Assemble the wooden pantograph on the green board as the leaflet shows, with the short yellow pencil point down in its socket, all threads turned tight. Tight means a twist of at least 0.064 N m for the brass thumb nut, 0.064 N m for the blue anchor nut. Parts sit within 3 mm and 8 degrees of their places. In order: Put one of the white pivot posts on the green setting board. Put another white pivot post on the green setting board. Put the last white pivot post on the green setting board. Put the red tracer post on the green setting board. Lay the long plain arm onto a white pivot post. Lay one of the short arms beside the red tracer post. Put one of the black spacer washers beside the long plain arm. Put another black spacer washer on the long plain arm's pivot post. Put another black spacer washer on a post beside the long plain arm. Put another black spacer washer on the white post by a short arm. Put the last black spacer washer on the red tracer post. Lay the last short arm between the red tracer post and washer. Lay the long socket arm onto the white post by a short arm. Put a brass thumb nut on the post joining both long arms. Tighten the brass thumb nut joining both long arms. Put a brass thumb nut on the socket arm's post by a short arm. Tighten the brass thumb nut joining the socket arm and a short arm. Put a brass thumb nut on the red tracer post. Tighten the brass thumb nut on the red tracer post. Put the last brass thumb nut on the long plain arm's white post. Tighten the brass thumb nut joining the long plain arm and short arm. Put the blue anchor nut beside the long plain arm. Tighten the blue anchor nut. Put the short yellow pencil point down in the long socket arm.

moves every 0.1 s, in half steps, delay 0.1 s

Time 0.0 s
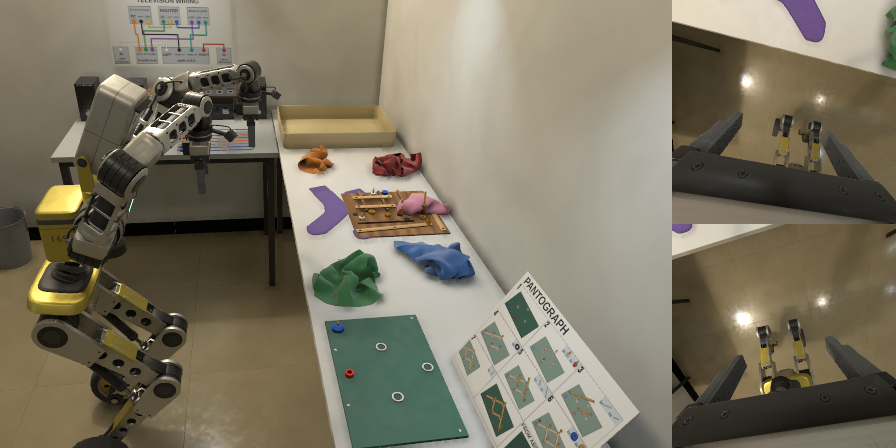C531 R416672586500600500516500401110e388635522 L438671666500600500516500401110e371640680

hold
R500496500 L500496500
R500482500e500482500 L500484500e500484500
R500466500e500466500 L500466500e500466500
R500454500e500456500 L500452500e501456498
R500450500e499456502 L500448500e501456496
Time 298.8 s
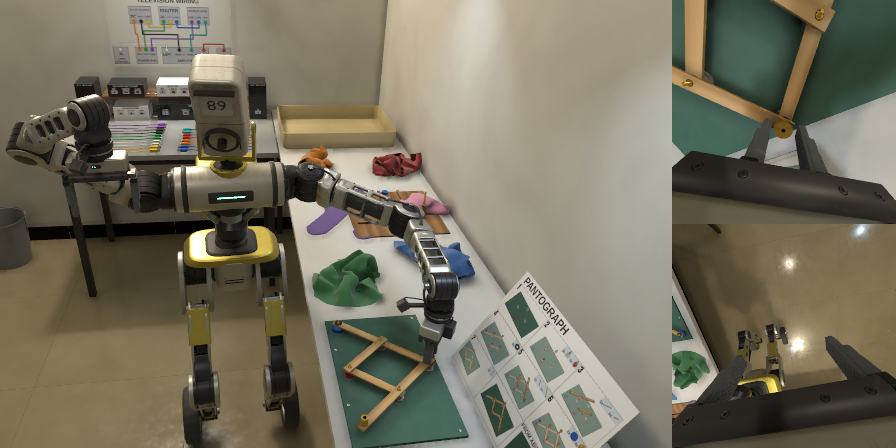C531 R385649501500600500403500477110e332627538 L568740498500600500536500593034e556685569

L500500500500382500500
L498500499500382500500
L498500499500380500500
L500500500500380500500
L500500500502382501500
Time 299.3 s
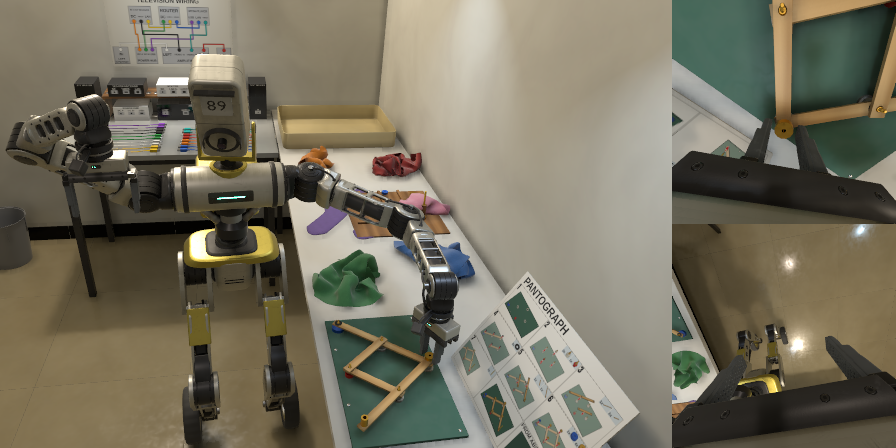C531 R385649501500600500403500477110e332627538 L568740498500600499433500574034e556686569

L500500500502390501500
L500500500500430500500
L502500501500472500500
hold
L500500500
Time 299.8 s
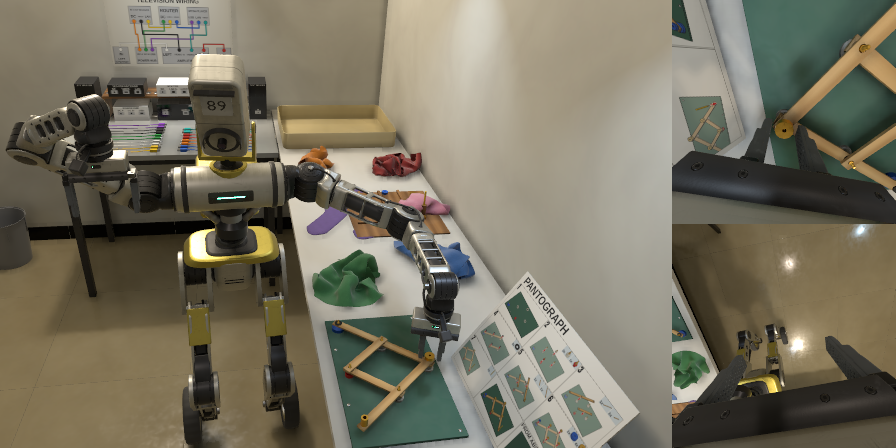C531 R385649502500600500403500477110e332627538 L568740498500600500402500519034e555687568

L500500500500502500467
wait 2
L500500500
hold
L500504500
L500506500500508500500
L500506500500548500500
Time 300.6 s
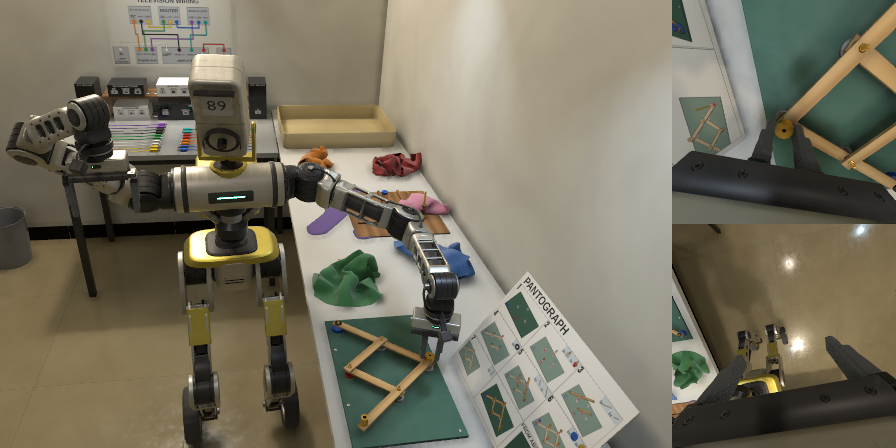C531 R385649502500600500403500477110e332627538 L568740498500600500402500520024e555687568

L500506500500592500500
L500506500500614500500
L500506500500620500500
L500506500500622500500
L499506502500620500500
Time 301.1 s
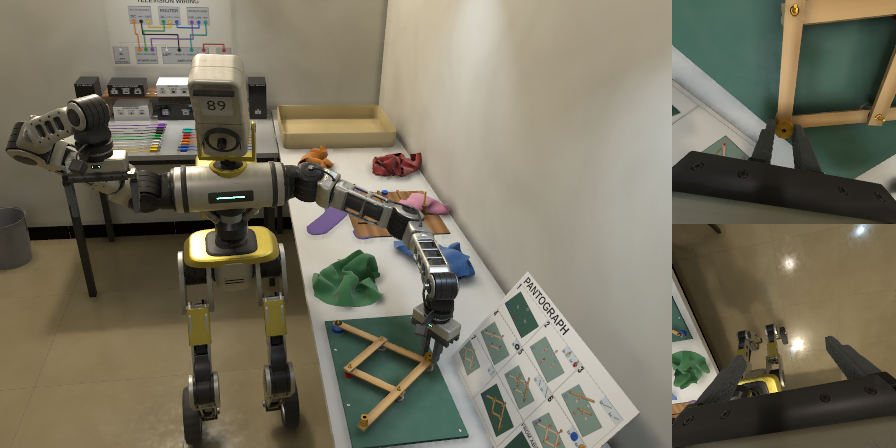C531 R385649502500600500403500477110e332627538 L568740498500600500443500582024e555686568

L499506502500620500500
L500506500500620500500
L500506500500620500500
L500506500500620500500
L500506500500622500500
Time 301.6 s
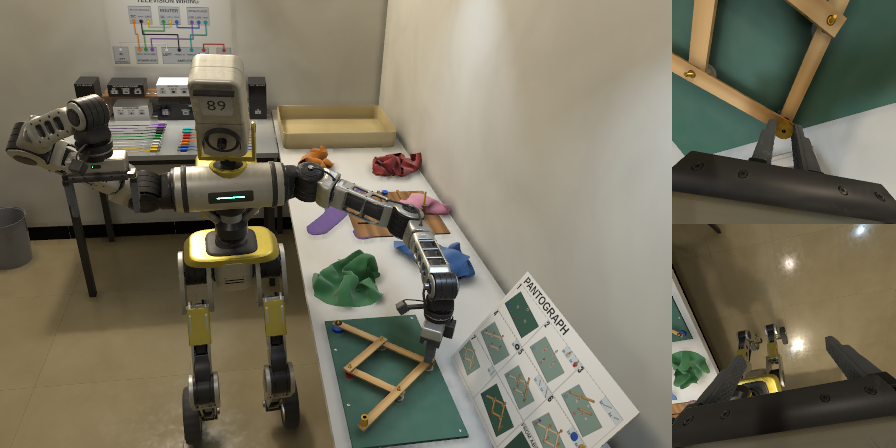C531 R385649502500600500403500477110e332627538 L568740498500600500547500588023e555686569

L500506500500622500500e502490501
L500506500500620500500
L500506500500620500500
L500506500500620500500
L500506500500620500500
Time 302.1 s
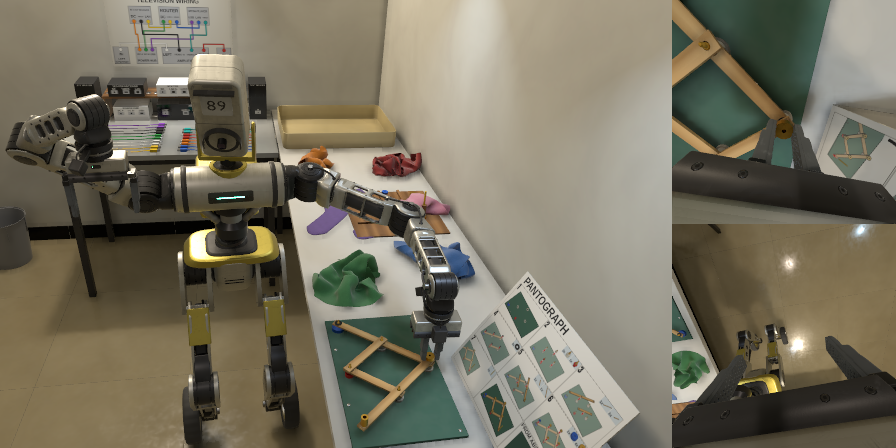C531 R385649502500600500403500477110e332627538 L568740498500600500600500499023e556684569

L500506500500620500500
L500506500500620500500
L500506500500620500500
L500506500500620500500
L500506500500620500500
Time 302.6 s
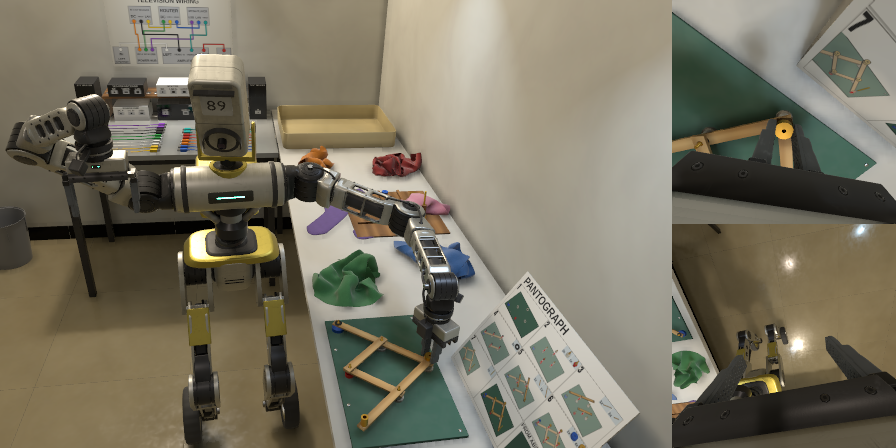C531 R385649502500600500403500477110e332627538 L568740498500600500545500411023e556684569

L500506500500622500500
L500506500500622500500
L500506500500620500500
L500506500500620500500
L500506500501612498500
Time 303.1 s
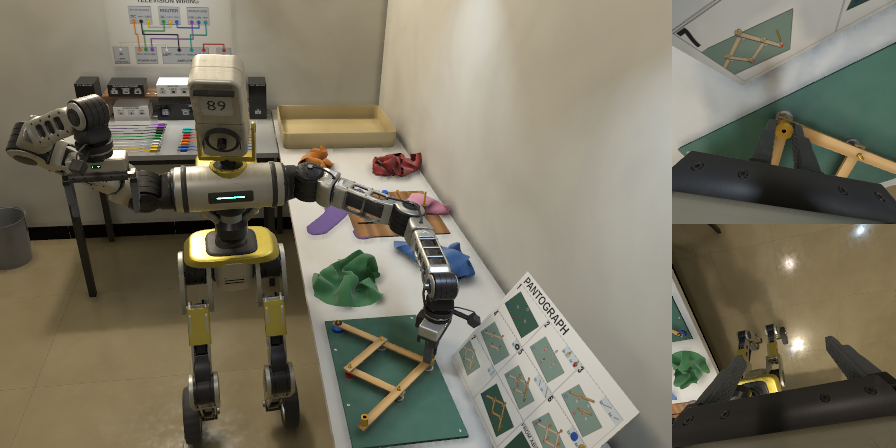C531 R385649502500600500403500477110e332627538 L568740498500600499433499426023e556683569

L500506500501572498500
L500506500502528501500
hold
hold
L499502502500500500511
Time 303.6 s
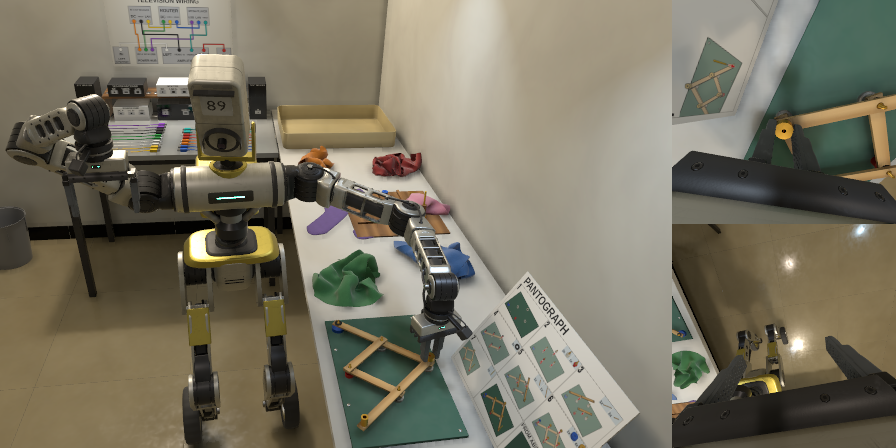C531 R385649502500600500403500477110e332627538 L568740498500600500408500461023e556683568

L499500502500492500500
L500498500500452500500
L500498500500408500500
L500500500500386500500
L500500500500382500500
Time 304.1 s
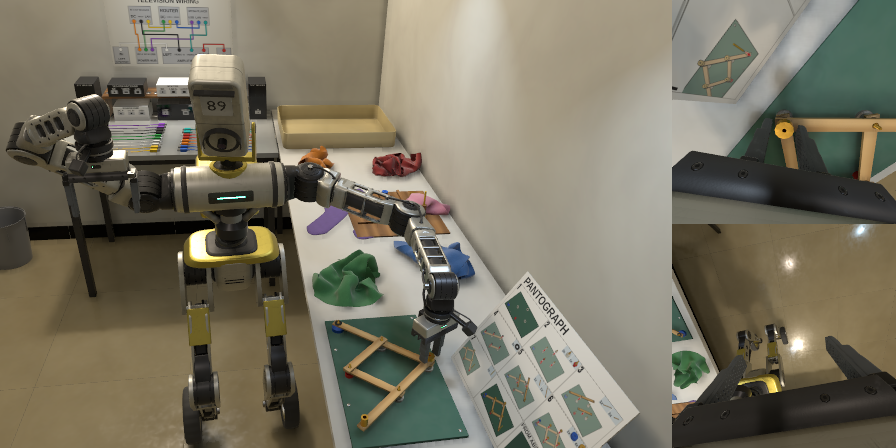C531 R385649502500600500403500477110e332627538 L568740498500600500427500432034e556683569

L500500500500380500500
L500500500500380500500
L500500500500382500500e501496498
L500500500500382500500
L500500500500380500500
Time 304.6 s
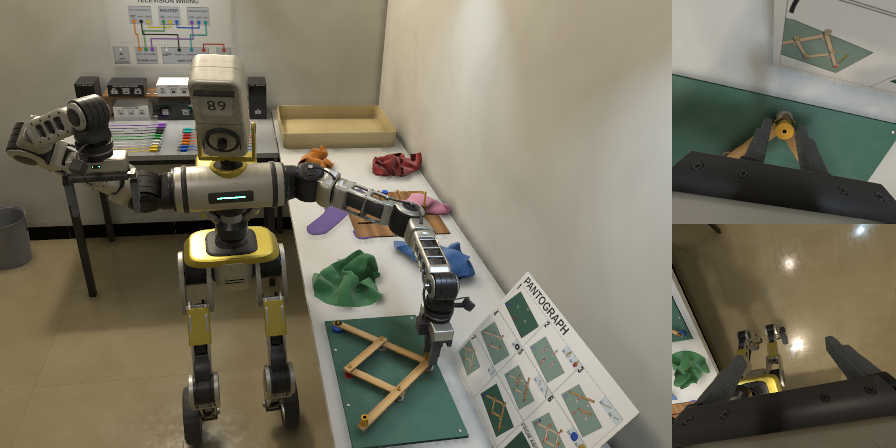C531 R385649502500600500403500477110e332627538 L568740498500600500526500404034e556684569

L500500500500380500500
L500500500500382500500
L500500500500382500500
L500500500500380500500
L500500500500380500500
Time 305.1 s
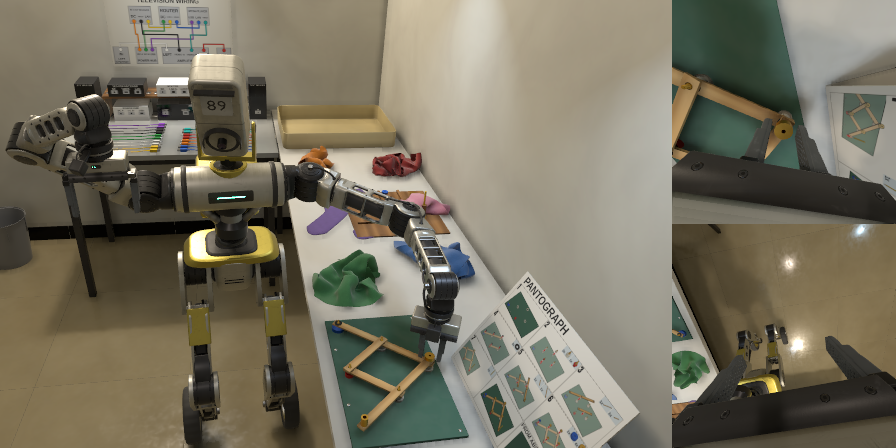C531 R385649502500600500403500477110e332627538 L568740498500600500600500490034e556684569

L500500500500382500500
L498500499500382500500
L498500499500380500500
L500500500500380500500
L500500500502382501500
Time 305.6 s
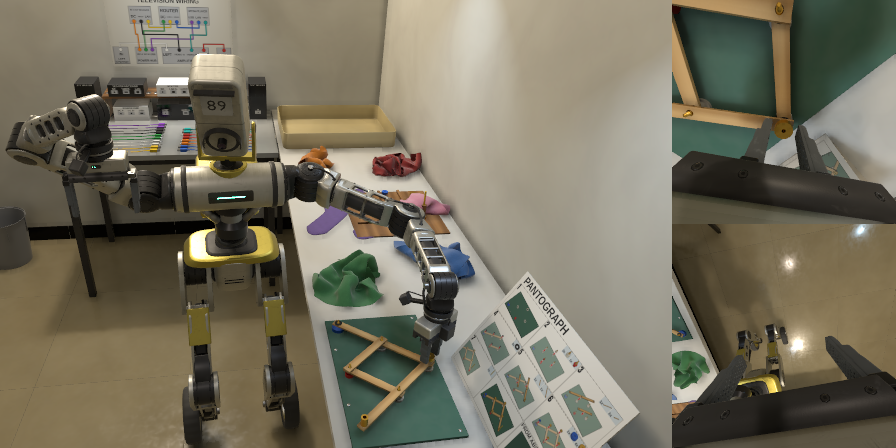C531 R385649501500600500403500477110e332627538 L568740498500600499563500578034e556685569

L500500500502382501500
L500500500500380500500
L500500500500380500500
L500500500500382500500e501498498
L500502500500382500500
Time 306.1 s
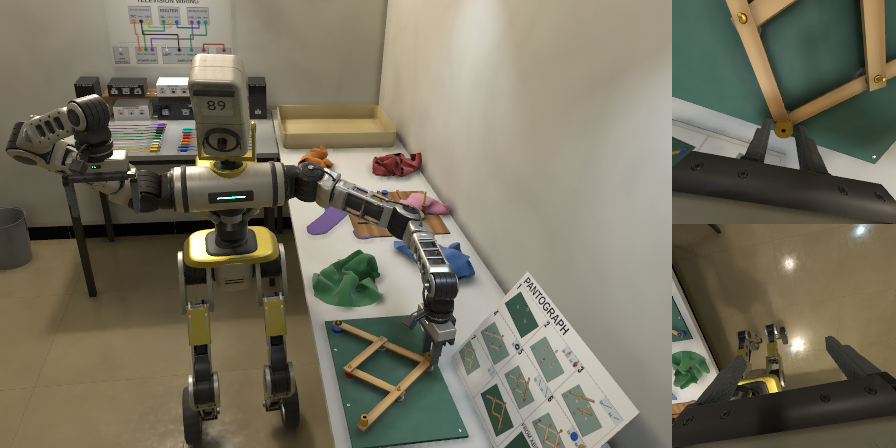C531 R385649502500600500403500477110e332627538 L568740498500600500450500587034e555686569

L502500501500380500500
L500500500500388500500
L498500499500430500500
L500500500500474500500
hold
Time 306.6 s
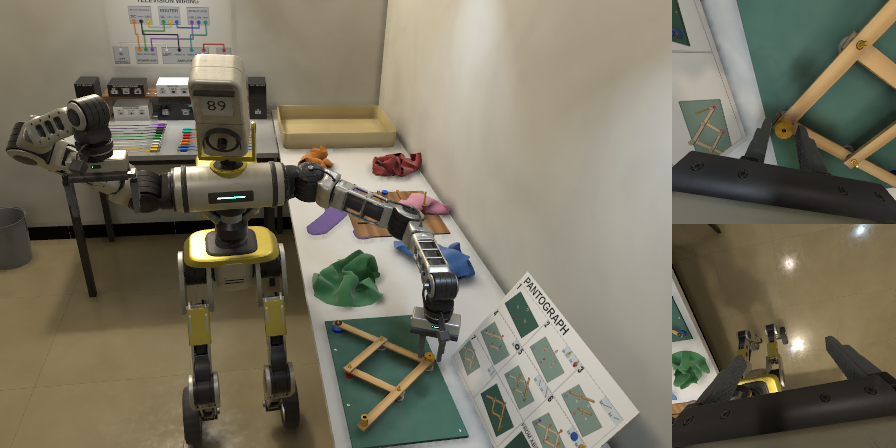C531 R385649501500600500403500477110e332627538 L568740498500600500402500520034e555687569

hold
L500500500500500500467
hold
hold
hold
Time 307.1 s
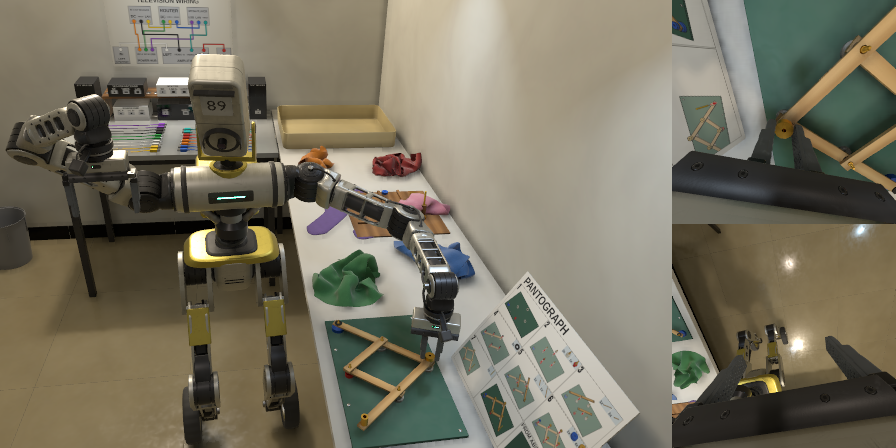C531 R385649501500600500403500477110e332627538 L568740498500600500402500518024e555687569

hold
L500504500
L500506500502508501500
L500508500502550501500
L500508500500594500500
L499508502500614500500
